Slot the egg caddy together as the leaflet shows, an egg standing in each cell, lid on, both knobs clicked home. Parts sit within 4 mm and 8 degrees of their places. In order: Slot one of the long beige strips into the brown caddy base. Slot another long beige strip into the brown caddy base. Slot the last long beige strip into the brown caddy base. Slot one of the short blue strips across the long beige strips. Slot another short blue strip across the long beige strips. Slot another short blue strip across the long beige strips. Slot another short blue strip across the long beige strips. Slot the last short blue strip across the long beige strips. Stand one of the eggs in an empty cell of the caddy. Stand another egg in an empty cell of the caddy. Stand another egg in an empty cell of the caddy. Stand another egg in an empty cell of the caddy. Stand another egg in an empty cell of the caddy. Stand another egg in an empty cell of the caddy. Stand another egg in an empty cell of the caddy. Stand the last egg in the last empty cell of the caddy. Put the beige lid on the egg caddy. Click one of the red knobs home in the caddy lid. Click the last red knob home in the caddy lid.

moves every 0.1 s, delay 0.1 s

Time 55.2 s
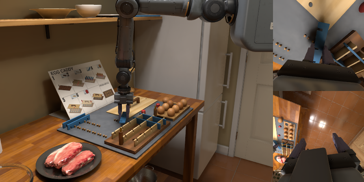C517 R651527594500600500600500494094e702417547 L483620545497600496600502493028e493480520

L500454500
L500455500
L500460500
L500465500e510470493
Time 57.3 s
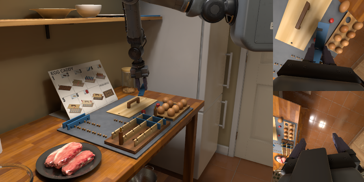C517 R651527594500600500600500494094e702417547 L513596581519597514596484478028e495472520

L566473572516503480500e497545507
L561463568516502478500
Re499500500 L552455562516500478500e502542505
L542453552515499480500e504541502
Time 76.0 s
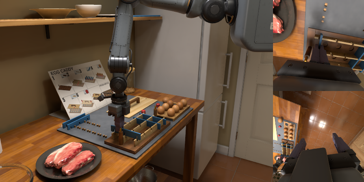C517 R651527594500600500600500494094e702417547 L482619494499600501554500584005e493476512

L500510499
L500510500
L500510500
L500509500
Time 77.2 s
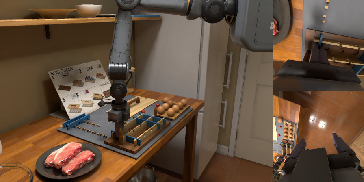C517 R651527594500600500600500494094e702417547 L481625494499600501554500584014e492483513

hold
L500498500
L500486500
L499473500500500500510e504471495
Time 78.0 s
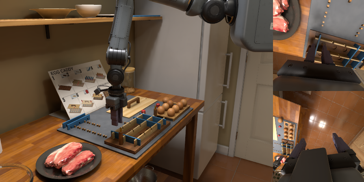C517 R651527594500600500600500494094e702417547 L476608497499600500539500592024e496466510

L473503520500470500500
L472508520500470500500
L472510520500470500500
L472510519500470500500
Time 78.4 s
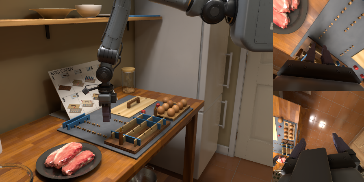C517 R651527594500600500600500494094e702417547 L464611506500600500494500600024e495470509

L472510520500470500500
L472510520500470500500
L472510519500469500500
L472510519500469500500
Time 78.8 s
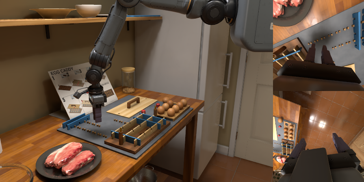C517 R651527594500600500600500494094e702417547 L453615514500600501455500589024e493477510

L472511519500470501500
L473511518500472501500
L478512515500479500500
L483512512500486500500
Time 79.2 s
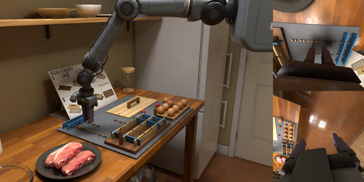C517 R651527594500600500600500494094e702417547 L440620522500600500420500560024e492491514

L491508507500493501500
L497502502500498501500
hold
hold
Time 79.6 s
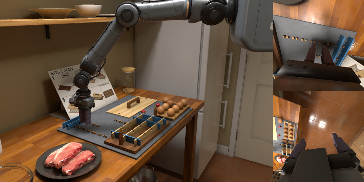C517 R651527594500600500600500494094e702417547 L438622524500600500416500554024e492495516

B501501500
B505509500
B512522500
B518533500
B521537500
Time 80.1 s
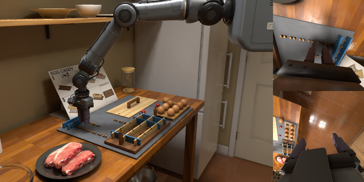C517 R645527598500600500600500494094e694417552 L432622528500600500416499554024e484495520

B518532500
B511520500
hold
hold
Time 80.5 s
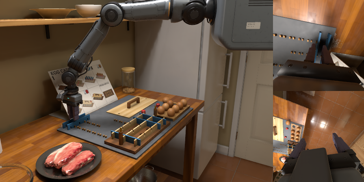C517 R634527606500600500600500494094e685417558 L420621535499600500416499555024e475495526

hold
hold
hold
hold
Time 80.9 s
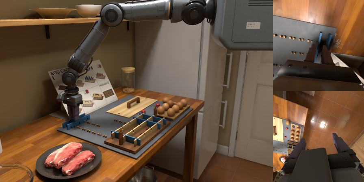C517 R634527605500600500600500494094e686417557 L421622535500600500416499555024e476495526

L500507500
L500514500
L501516499
L500512499500500500476
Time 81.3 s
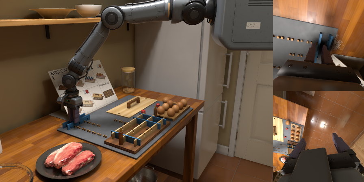C517 R634527605500600500600500494094e685417557 L421627534500600500416500555024e476500528

L500508500
L500505501
hold
hold
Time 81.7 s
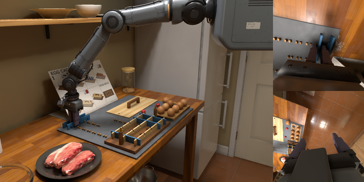C517 R634527605500600500600500494094e685417557 L421629535500600500416500555006e476502528

hold
hold
hold
L500488500
L500473500
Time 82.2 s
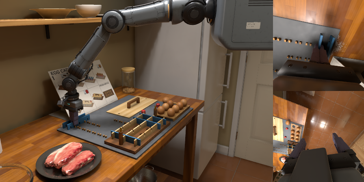C517 R634527605500600500600500494094e685417557 L421629535500600500416500555005e476502528

L500460499
L504455499500501499500
L515456497500507499500
L527463495499514499500
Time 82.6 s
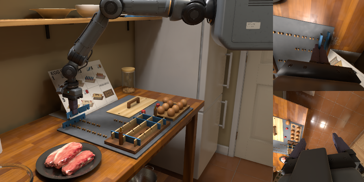C517 R634527605500600500600500494094e685417557 L424609534499600501419499558005e476481521

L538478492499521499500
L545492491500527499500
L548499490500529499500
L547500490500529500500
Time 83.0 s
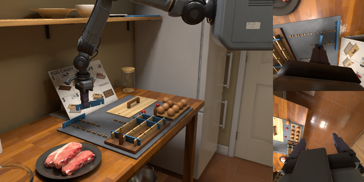C517 R634527605500600500600500494094e685418557 L439603531500600500441500581005e478469518

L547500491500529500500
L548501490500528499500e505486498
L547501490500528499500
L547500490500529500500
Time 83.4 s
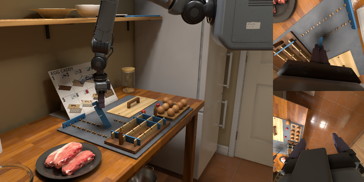C517 R634527605500600500600500494094e685417557 L463603526500600500487500599005e481460518

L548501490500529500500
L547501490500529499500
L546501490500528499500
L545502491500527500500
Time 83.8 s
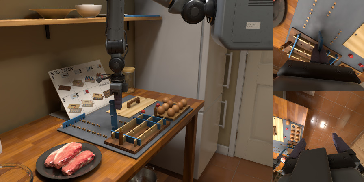C517 R634527605500600500600500494094e685417557 L483603522500600500530500595005e482457520

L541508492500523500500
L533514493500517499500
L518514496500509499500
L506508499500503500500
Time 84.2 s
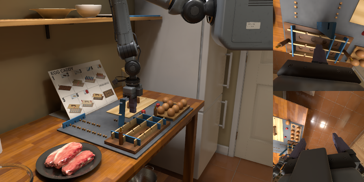C517 R634527605500600500600500494094e685417557 L497608519500600500554500584000e480464522

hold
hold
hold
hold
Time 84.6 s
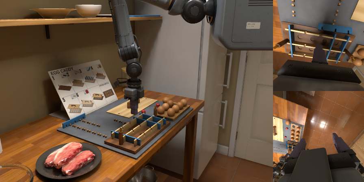C517 R634527605500600500600500494094e685417557 L497608519500600500554500584000e479465522

L496503503497489500500
L492507505494477499534
L490508507493473499500
L490507506492472499500
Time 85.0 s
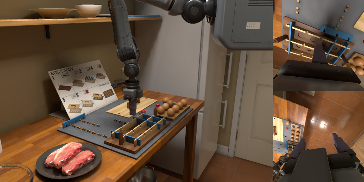C517 R634527605500600500600500494094e685417557 L495610520501600495535505594000e479466522

L491506506492471499500
L492506506493471499500
L492507506493471499500
L492507507492471499500
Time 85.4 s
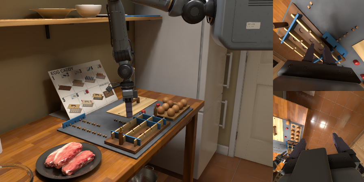C517 R634527605500600500600500494094e685417557 L491613523508599485492515598034e478469522

L492507507492472498500
L492507506493472498500
L492507507493472499500
L492507507492472499500
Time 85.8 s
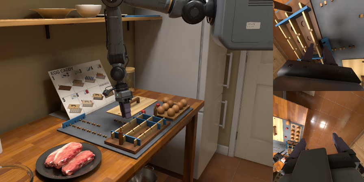C517 R634527605500600500600500494094e685417557 L487617526520596479448528580034e477476523

L492508508492472499500
L492509508493473499500
L493510506495478499500
L495509504496485500500
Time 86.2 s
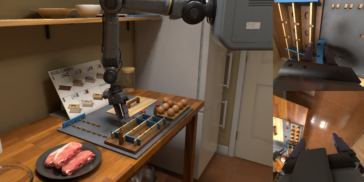C517 R634527605500600500600500494094e685417557 L484621529530593479422536551034e476482525

L497506503498493500500
hold
L499500500500500500500
hold
L501501500
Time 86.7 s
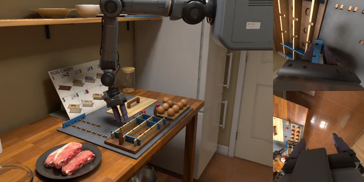C517 R634527605500600500600500494094e685417557 L483622530531593479419538545034e476484525

L503507498
L505513496
L506514495
L504511496
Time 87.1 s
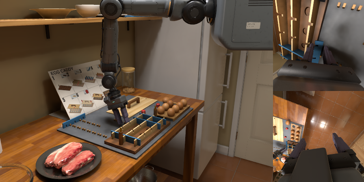C517 R634527605500600500600500494094e685417557 L485627529531593479419538545034e475488526

L502508498
L502506499
hold
L500501500
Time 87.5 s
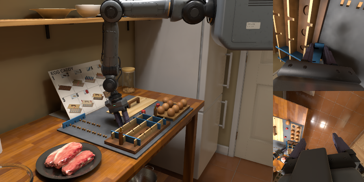C517 R634527605500600500600500494094e685417557 L486629528531593479419538545034e475490526

L500500500500500500466
hold
hold
hold
hold
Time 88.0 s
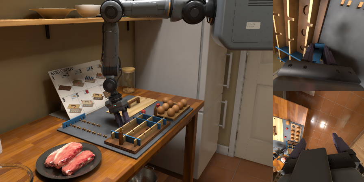C517 R634527605500600500600500494094e685417557 L486629528531593479419537545030e475490527

hold
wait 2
L500497501
L500493501
L498485501
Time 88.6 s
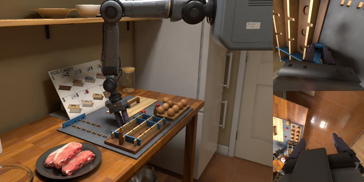C517 R634527605500600500600500494094e685417557 L486628528531593479419537545029e475489526

L497477501
L497472501
L498473501500501500500
L499482500501504500500
